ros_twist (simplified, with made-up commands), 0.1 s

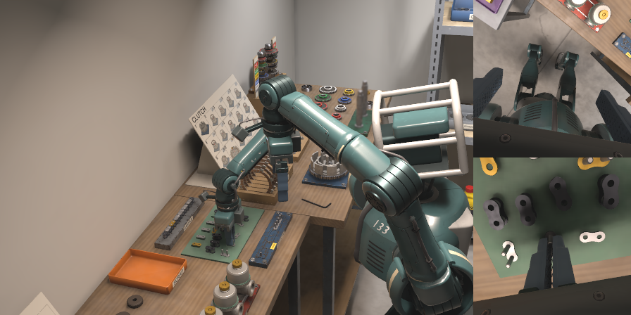R 472 -313 24, 0 0 -100, -37 -93 0, 4. L 348 53 441, 0 0 -100, 0 -100 0, 110. Base. Camera 448 1205 1140, -1 -88 -48, -100 4 -6

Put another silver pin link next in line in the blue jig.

right_twist: {linear: {x: -0.010, y: -0.010, z: 0.060}, angular: {x: 0.00, y: 0.01, z: -0.09}}
right_gripper: {position: 0.000}
left_twist: {linear: {x: 0.000, y: 0.000, z: 0.000}, angular: {x: 0.00, y: 0.00, z: 0.00}}
left_gripper: {position: 0.110}
cmd_vel: {linear: {x: 0.000, y: 0.000}, angular: {z: 0.00}}
